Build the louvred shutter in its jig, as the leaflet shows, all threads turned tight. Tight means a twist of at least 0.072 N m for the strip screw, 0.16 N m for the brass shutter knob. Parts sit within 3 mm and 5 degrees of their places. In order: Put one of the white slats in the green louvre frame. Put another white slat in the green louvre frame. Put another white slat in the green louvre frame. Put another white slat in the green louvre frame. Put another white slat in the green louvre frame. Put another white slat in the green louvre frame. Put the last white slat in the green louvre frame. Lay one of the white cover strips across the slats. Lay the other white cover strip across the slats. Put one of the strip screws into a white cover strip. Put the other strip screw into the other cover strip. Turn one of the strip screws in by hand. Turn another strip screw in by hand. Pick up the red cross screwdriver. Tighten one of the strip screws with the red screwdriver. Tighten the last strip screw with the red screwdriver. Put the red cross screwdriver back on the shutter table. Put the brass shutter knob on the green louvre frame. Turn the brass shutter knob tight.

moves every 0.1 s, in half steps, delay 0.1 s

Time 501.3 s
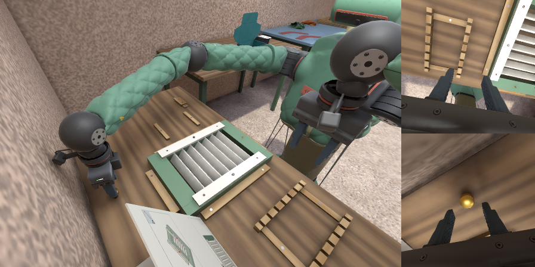C542 R437623322500600500462500593050e494563437 L560578318500600501439500579051e673534263

R491548499498498499500
R494536501
R500520504
hold
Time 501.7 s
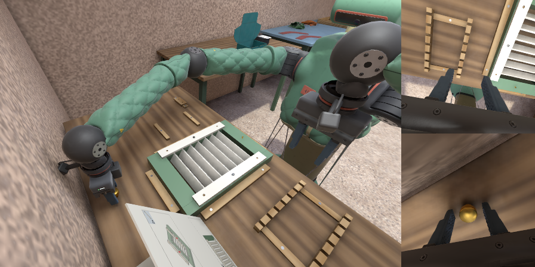C542 R435632321500600500462500592050e494569435 L560578318500600501439500579051e673534263

hold
R501496503500500500460
R501498503500500500460
R501498503500500500460
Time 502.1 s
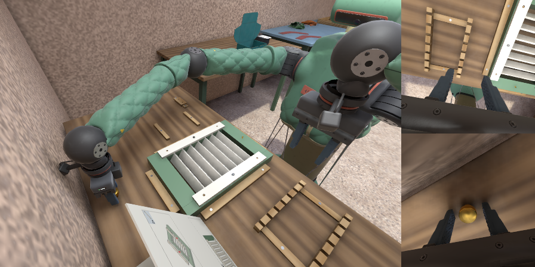C542 R435632321500600500462500592047e494569435 L560578318500600501439499579051e673534263

R500496504500500500460
R502496504500500500471
R502496504
hold
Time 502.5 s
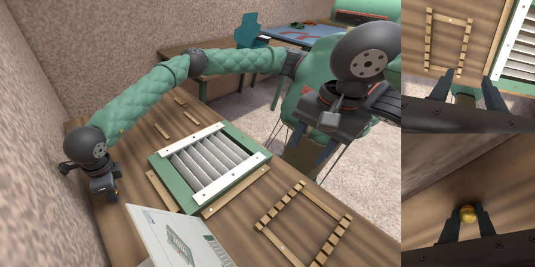C542 R435632322500600500462500592028e494569435 L560578318500600501439500579051e673534263

hold
R501458503
R502418504
R508396505499490502500
R520404513500478500500
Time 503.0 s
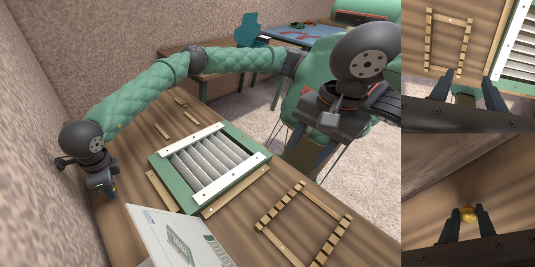C542 R435622322500600500461500592028e495563436 L560578318500600501439500579051e673534263

R543432526500470500500
R569462540500470500500e484474554
R588486552500470500500
R594494556501472498500
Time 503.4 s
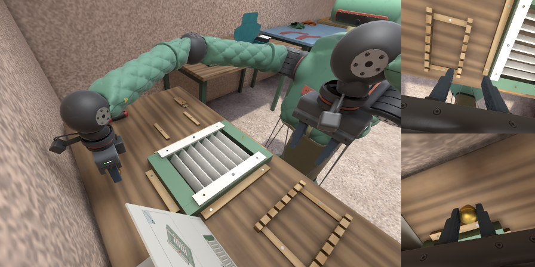C542 R445611327499600500443500582028e491555449 L560578318500600501439499579051e673534263

R601496558501472498500
R602498556499470497500
R602498556499470497500e487496556
R601498558501470498500
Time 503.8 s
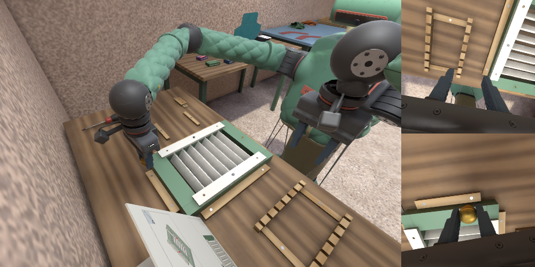C542 R466610338499600499427500569028e487552466 L560578318500600501439499579051e673534263

R601496558501472498500
R601500558501472498500
R600500555501470498500e496502540
R600498555501470498500e497500538
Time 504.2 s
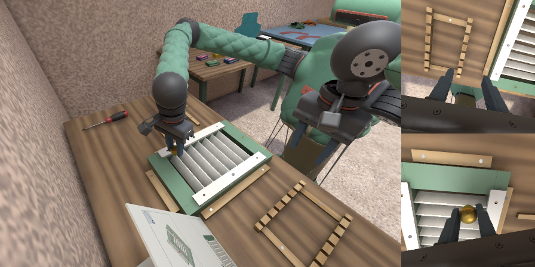C542 R486610350499600500415500552028e486550478 L560578318500600501439499579051e673534263

R598498554499472497500e497502534
R602498556499472497500e497504531
R601498558501470498500e498502529
R601498558500470500500e498504525
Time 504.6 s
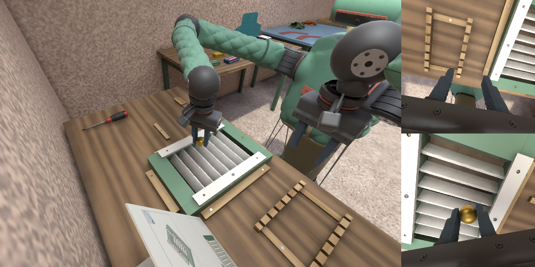C542 R504610359500600499407500536028e486549485 L560578318500600501439499579051e673534263

R601500558500470500500e498506522
R602498556501470498500e499504516
R602498556501470498500e500502512
R597500556501472498500e499504509
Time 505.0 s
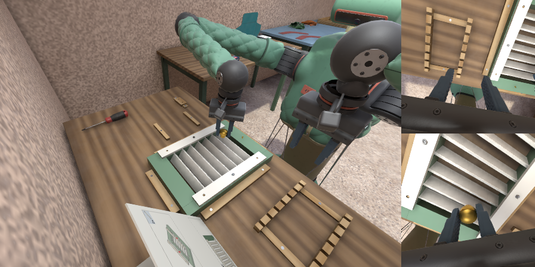C542 R527610372500600500401500513028e486548492 L560578318500600501439499579051e673534263

R587506549501472498500e497508505
R568514539501474498500e497514498
R541532524501482498500e494522494
R517540511
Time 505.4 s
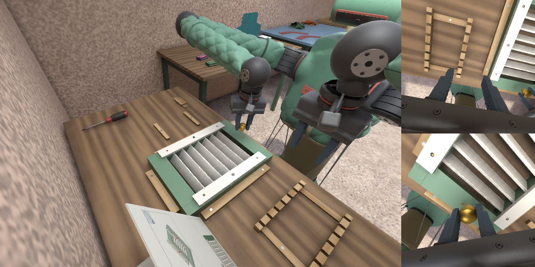C542 R542612380500600500400500496028e486548493 L560578318500600501439500579051e673534263

R505530503
hold
hold
hold
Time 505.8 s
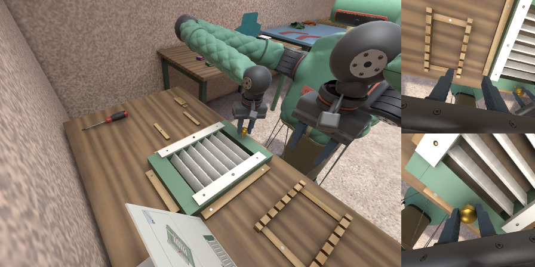C542 R544618381500600500400500492028e485551492 L560578318500600501439500579051e673534263

R501502503
R501508503
R501510503
R501510503
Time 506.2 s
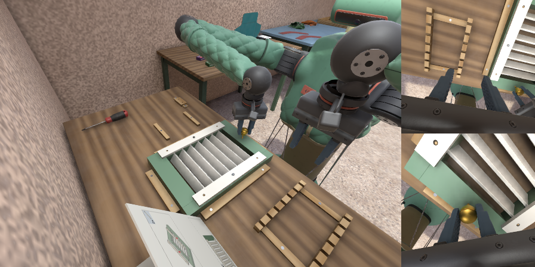C542 R544619382500600500400500492028e485552492 L560578318500600501439499579051e673534263

R501508503
R502508504
R502508501
R502508501
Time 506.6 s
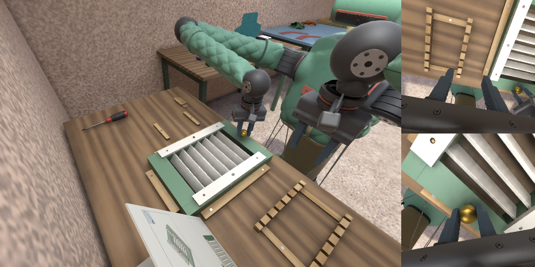C542 R544621382500600500400500493028e485553492 L560578318500600501439500579051e673534263

hold
hold
R502500504500544500500e501494498
R502500504500590500500
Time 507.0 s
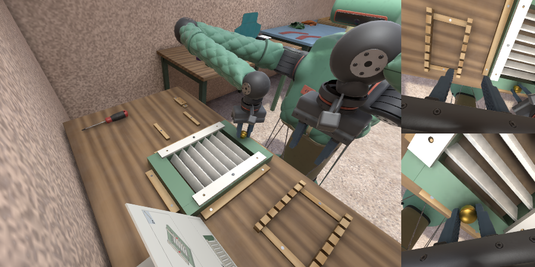C542 R544622382500600500400500495028e485553492 L560578318500600501439500579051e673534263

R502500504500612500500e504482498
R502500504500612500500
R502500504500614500500e506482494
R503500502500616500500
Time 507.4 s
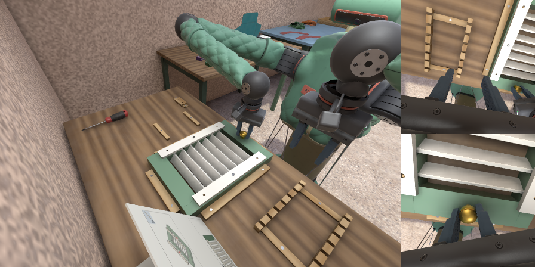C542 R544622382500600500419500558028e486549492 L560578318500600501439500579051e673534263

R503500502500614500500e508478491
R503500502502616501500
R503500502502616501500e507476493
R503500502500616500500
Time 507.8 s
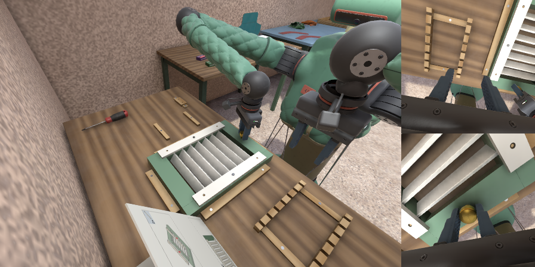C542 R544623382500600500498500600028e488542491 L560578318500600500439500579051e673534263

R503500502500618500500e509474494
R503500502500620500500
R503500502500622500500e511470490
R503500502500620500500
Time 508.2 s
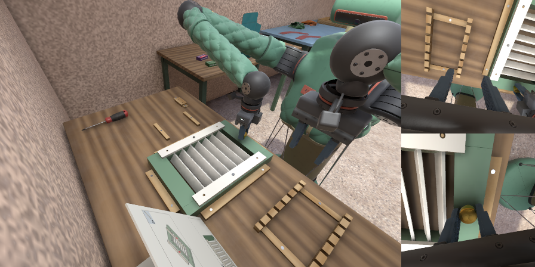C542 R544623382500600500573500568028e491535491 L560578318500600500439500579051e673534263

R503500502500620500500e513470492
R503500502500620500500
R502500501500622500500e517466489
R502500501500620500500
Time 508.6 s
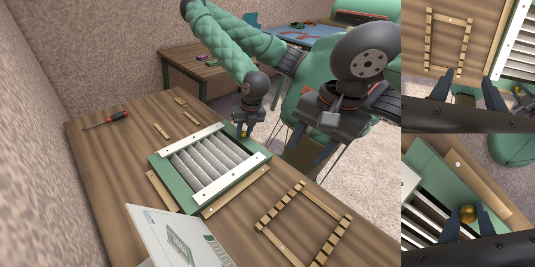C542 R544623382500600501600500500028e493530490 L560578318500600501439500579051e673534263

R502500501500622500500e518464488
R502500501500620500500
R502500501500622500500e521460485
R502500501500622500500
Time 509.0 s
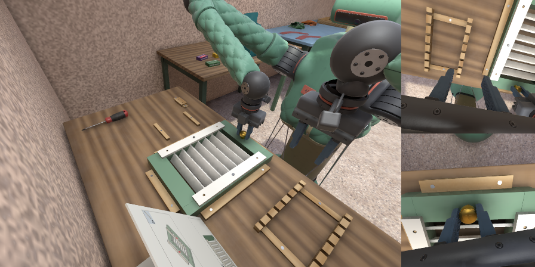C542 R544623382501600500558500419028e498519489 L560578318500600501439500579051e673534263

R502500501500622500500e526456481
R502500501500618500500
R502500501500618500500
R501500503500598500510e527462480
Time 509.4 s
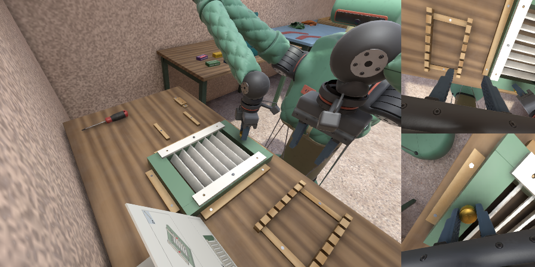C542 R544623382501600500476500403028e505509487 L560578318500600501439500579051e673534263

R501500503500554500508
R501500503502518501500
hold
R501496503500478500500 L500496504
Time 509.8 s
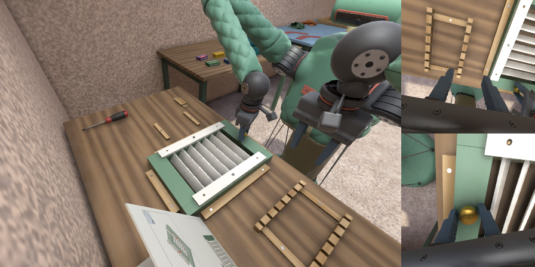C542 R544623381500600500445500417036e508505485 L560578318500600501439499579051e673534263

R502496504498434499500
R501498503498398499500
R501498503500382500500e461562505
R501498503500382500500
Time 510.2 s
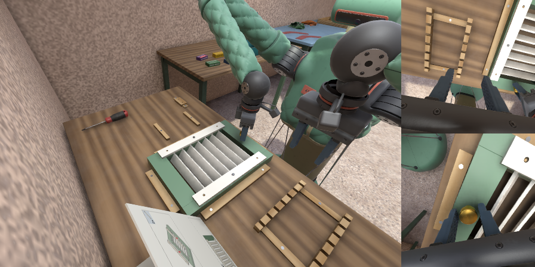C542 R544623382501600500482500402036e503511487 L560577318500600500439500579051e673534263

R502498501500382500500e469552504
R501498503498384499500
R501498503498380499500e473550501
R501498503500380500500
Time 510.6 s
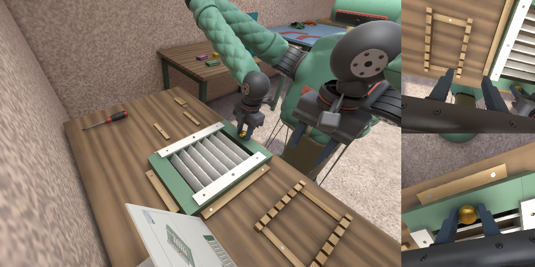C542 R544623382501600500570500429036e496524490 L560578318500600501439499579051e673534263

R501498503500382500500e478546498
R502500501498382499500
R501498503498380499500e480544501
R501498503500380500500
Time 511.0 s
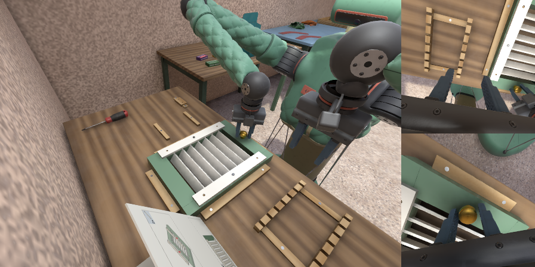C542 R544623381501600501600499506036e492532491 L560578318500600501439499579051e673534263

R501496503500382500500e483538501
R501498503498382499500
R501498503498380499500e486540500
R501498503500382500500
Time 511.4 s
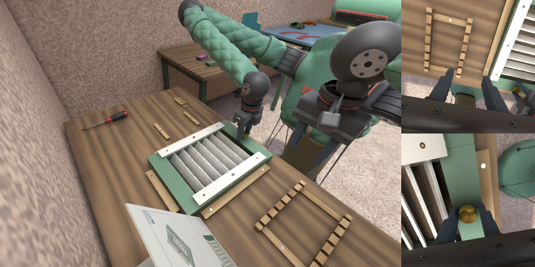C542 R544623382500600500561499580036e489539491 L560578318500600501439499579051e673534263

R502498501500384500500e488532497
R502498501500386500500
R501498503500386500500e488536500
R501498503498386499500
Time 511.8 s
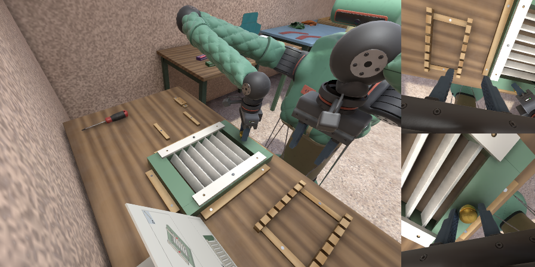C542 R544623382500600501493499600036e488543491 L560578318500600501439500579051e673534263

R501498503498386499500e491534499
R501498503500384500500
R501498503500386500500e493530493
R502498501500386500500
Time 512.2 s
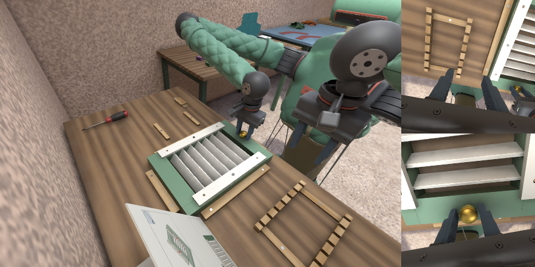C542 R544623382500600500422500563036e486549492 L560577318500600500439500579051e673534263

R502496501500390500464e492526497
R501498503500424500500
R501498503500468500500
hold
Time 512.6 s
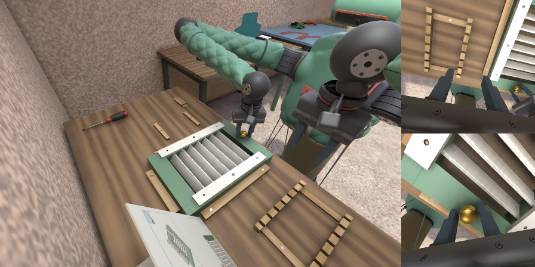C542 R544623382500600500400500493029e485554492 L560578318500600501439500579051e673534263

R502498504500502500500
R502498504500536500500
R502498504500580500500e503490495
R502498504500606500500
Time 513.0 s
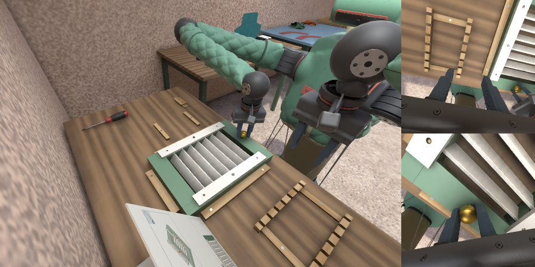C542 R544623382500600500400500509028e485553492 L560578318500600501439500579051e673534263

R503498502500614500500e505478496
R502498504500616500500
R503498502500618500500e507478493
R502498504500616500500
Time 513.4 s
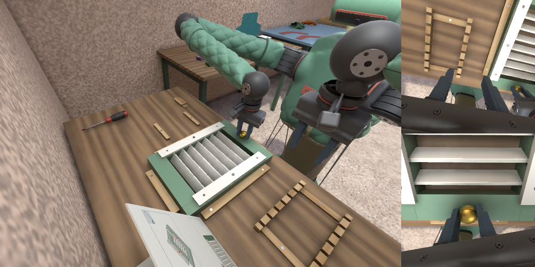C542 R544623382500600500429500571028e486549492 L560578318500600500439500579051e673534263

R503498502500614500500e508478491
R503498502502616501500
R503498502500618500500e510472492
R503498502500622500500
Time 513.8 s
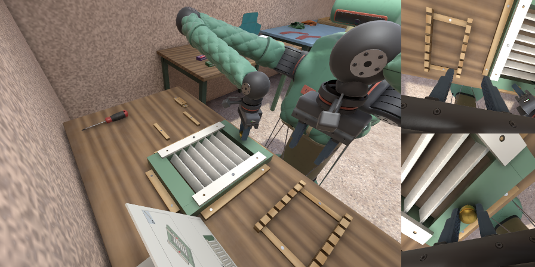C542 R544623382500600500514500599028e488541491 L560578318500600500439500579051e673534263

R503498502500620500500e510472492
R503498502500620500500
R503498502501620498500e511472490
R503498502500620500500
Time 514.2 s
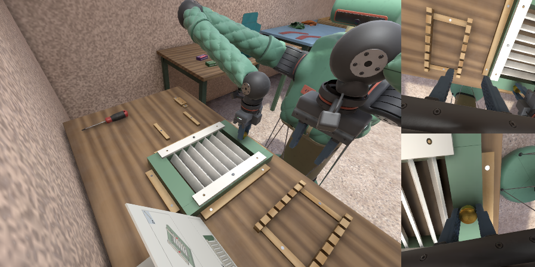C542 R544623382500600500583500556028e491535491 L560578318500600500439500579051e673534263

R503498502500624500500e514468490
R502498501500622500500
R502498501500620500500e515468491
R502498501500618500500
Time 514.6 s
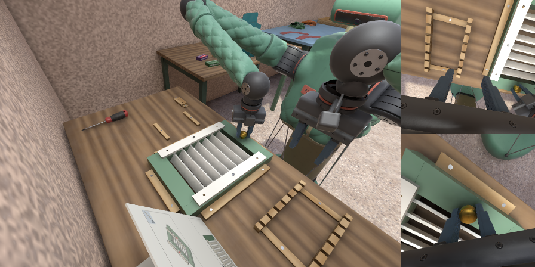C542 R544623382500600501596500473028e494527490 L560578318500600500439500579051e673534263

R502498501500620500500e519462489
R502498501500620500500
R502498501500618500500e521460485
R502498501500620500500
